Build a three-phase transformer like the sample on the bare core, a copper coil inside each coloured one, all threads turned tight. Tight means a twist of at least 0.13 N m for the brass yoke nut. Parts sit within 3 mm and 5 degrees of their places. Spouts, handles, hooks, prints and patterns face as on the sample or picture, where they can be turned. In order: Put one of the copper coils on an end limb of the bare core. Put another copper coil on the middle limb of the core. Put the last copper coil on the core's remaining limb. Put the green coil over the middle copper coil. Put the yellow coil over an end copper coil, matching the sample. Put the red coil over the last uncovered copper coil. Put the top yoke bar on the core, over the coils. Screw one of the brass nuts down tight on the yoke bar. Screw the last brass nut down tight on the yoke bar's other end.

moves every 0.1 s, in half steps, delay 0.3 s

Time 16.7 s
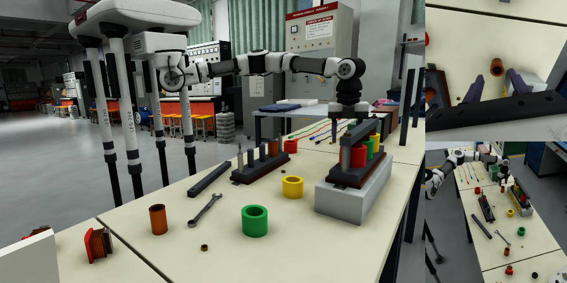C514 R606559442500600500591500459055e549487511

R503514500
R503532500
R501550499
R501554499
R500544500
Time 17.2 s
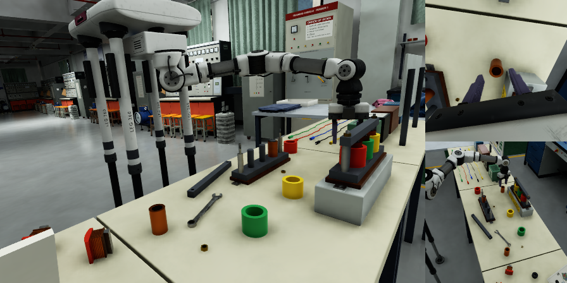C514 R606562441500600500591500459055e549489510

R500528500
R500514500
hold
hold
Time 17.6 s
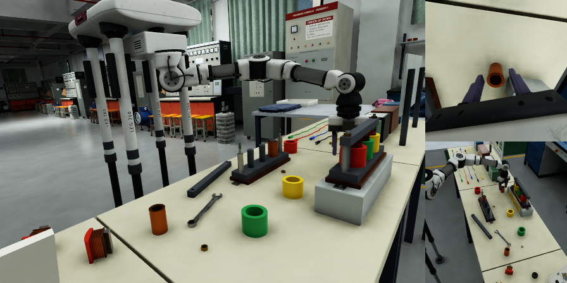C514 R607571441500600500591500459055e549494509

hold
R500500500499500501460
R500500500499500501460
R500500500500500500460
hold
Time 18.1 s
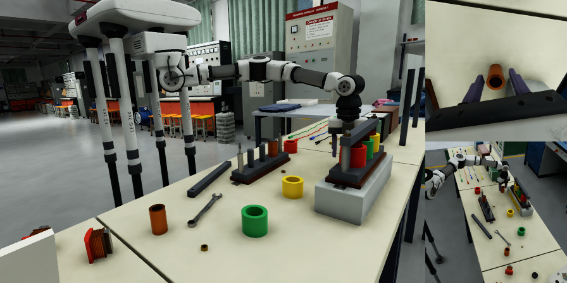C514 R607572441500600500591500459055e549494509

R500500500500500500460
R500500500500500500464
hold
hold
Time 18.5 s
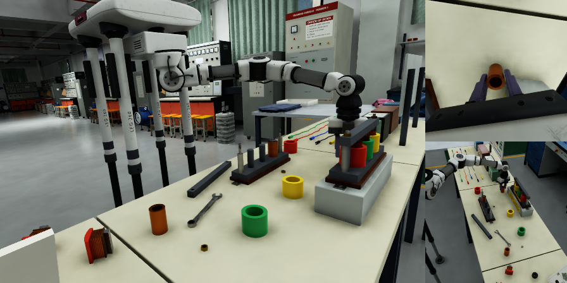C514 R607572441500600500591500459034e549494509

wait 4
R486488501
R469474502500504500500
R441460503500510500500
R414452506500512500500
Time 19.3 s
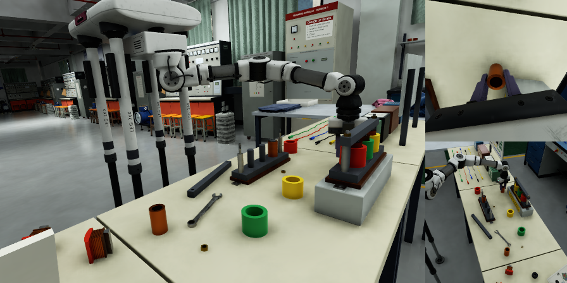C514 R606572441500600500591500459033e549494509

R397450507500514500500
R391452504499516501500
R388454504500516503500
R388456504500516503500
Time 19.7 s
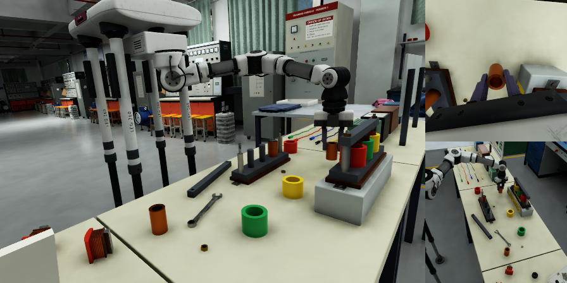C514 R590562442501600500587499451033e547484521

R390456506501516501500
R390456506501516501500
R388456504501516501500
R388458504499518501500
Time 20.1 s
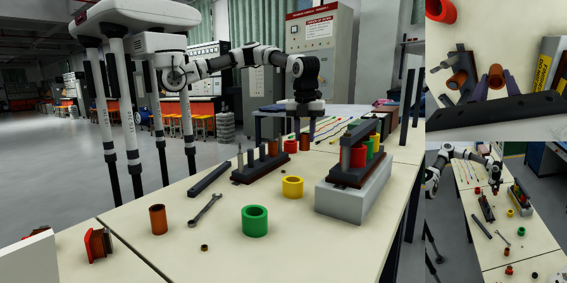C514 R567554444501600500581499442033e543475529

R397466504499516501500e488484519
R414476503499512501500e498512514
R448494501e505526510
R479508500501504501500
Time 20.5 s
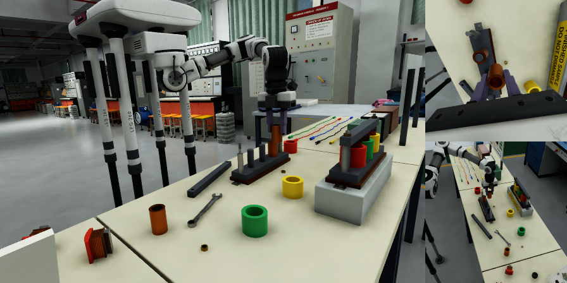C514 R547546445501600500574499433033e540469533

hold
R500502500500500500500
R500500500
hold
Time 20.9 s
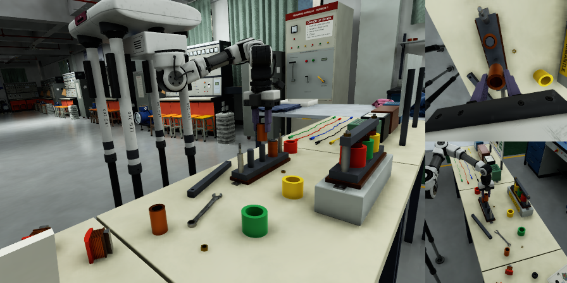C514 R538546445500600500571500430033e540472535

hold
R500506500
R500514500
R500516500
R500512500
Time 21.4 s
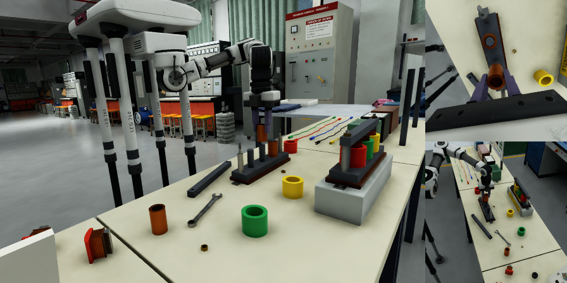C514 R538546445500600500572500430033e540472535

R499512499
R499514499
R500526500
R501536501
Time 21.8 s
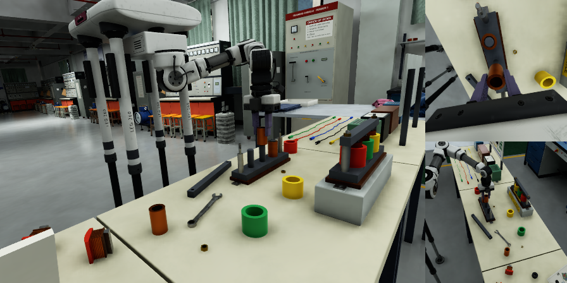C514 R538549445500600500572500430033e541474535

R500546500
R500550500
R500544500
R500530500
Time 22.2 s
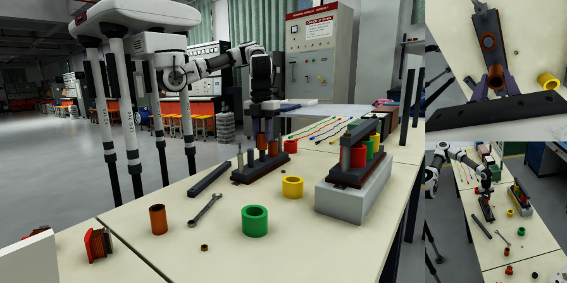C514 R538556445500600500572500430033e542477534

R499516499
R500506500
hold
hold
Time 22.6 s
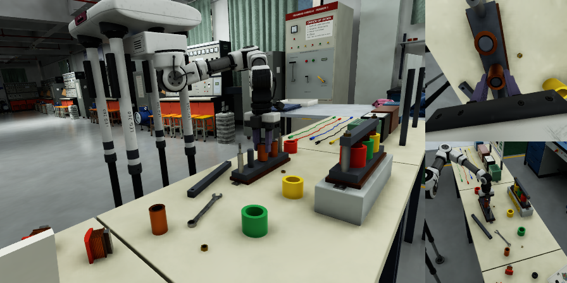C514 R538564445500600500572500430033e543481533

R500502500500500500513
hold
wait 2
R500500500
hold
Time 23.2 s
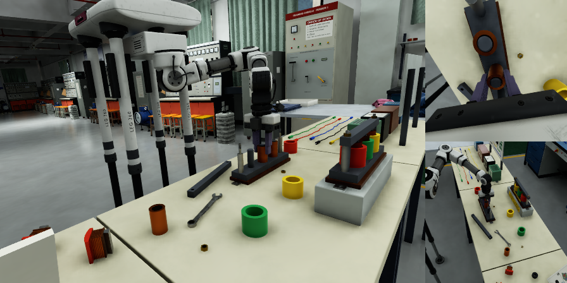C514 R538564445500600500572500430038e543481532

hold
hold
R500480500
R497460497500500500508
R484442482
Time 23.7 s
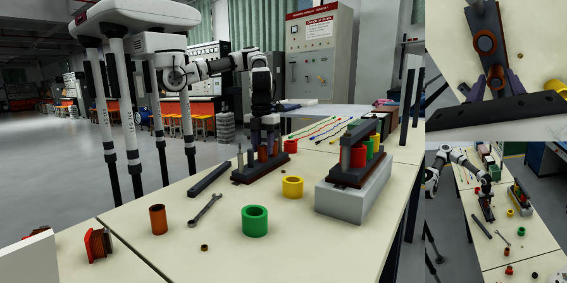C514 R538564445500600500572500430046e543481533

R465442461
R447464439
R432492426
R428506419
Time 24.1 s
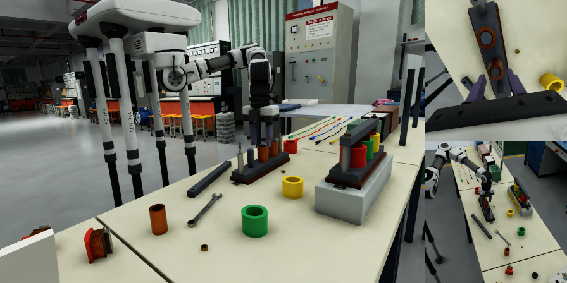C514 R536556443500600500572500430048e543478532

R426508417
R426508417
R426508417
R428506419
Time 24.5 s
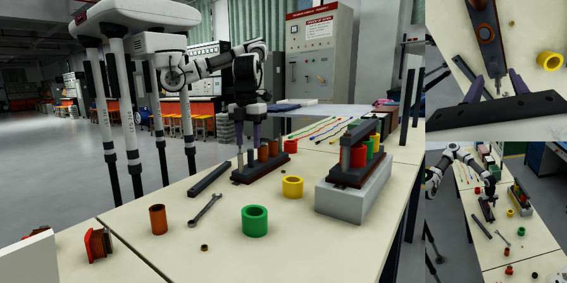C514 R520554426500600500572500430054e546475510

R428508419
R425508419
R426508417
R426506417
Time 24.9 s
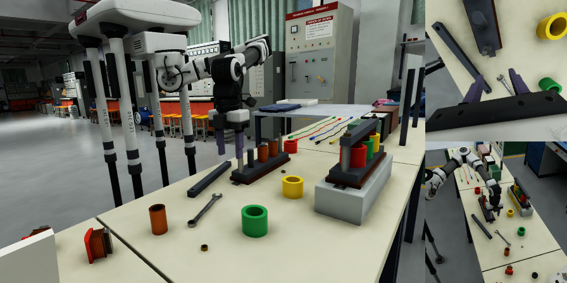C514 R505555409500600500572500430054e545477488

R428506419
R426508420
R428508419
R426508417
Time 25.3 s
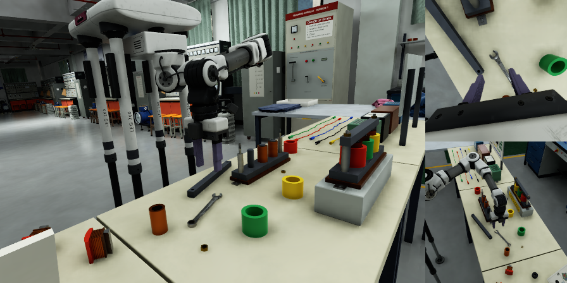C514 R491556394500600500572500430054e541479471

R428506419
R434506427
R444506439
R462504458
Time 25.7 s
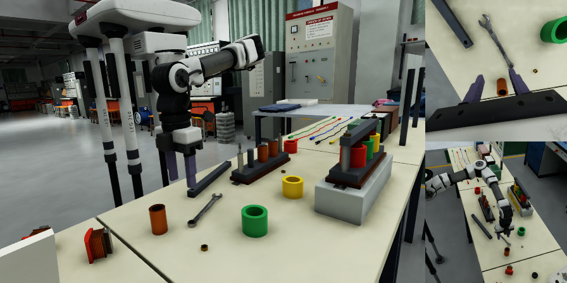C514 R474558375500600500572500430054e527483447

R479502476
R492500490
R497500497
hold
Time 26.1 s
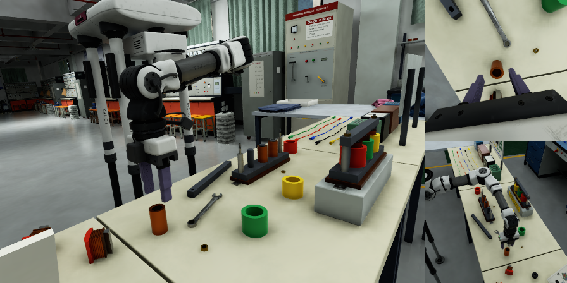C514 R466559366500600500572500430054e519485439

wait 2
R500514500
R500532500
R500550500
R500554500
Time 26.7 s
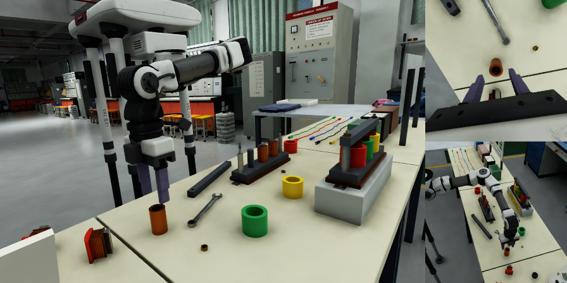C514 R465559365500600500572500430054e518485438

R500544500
R500528500
R500512500
hold
